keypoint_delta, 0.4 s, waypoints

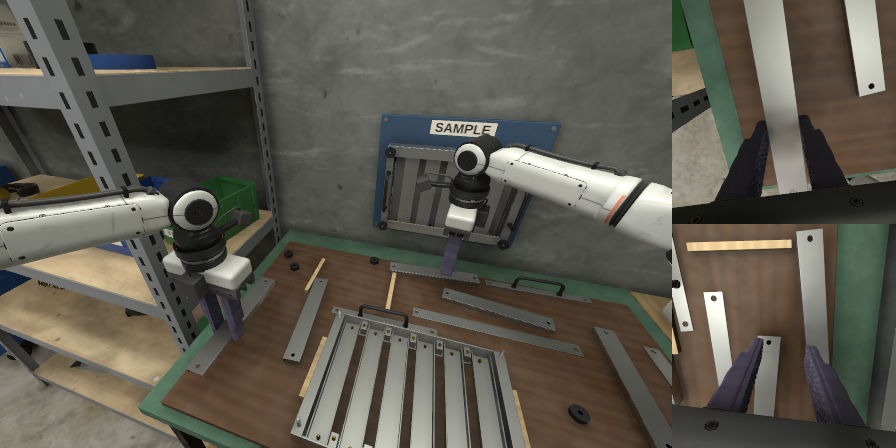R 263 399 488, 5 100 8, 47 -9 88, 46. L -199 422 325, 0 100 1, 95 1 -32, 34. Base. Camera 506, 0 52 86, 100 0 0

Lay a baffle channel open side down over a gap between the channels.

R538498543514502504481498516 L611497461469499509533500487 B500500500
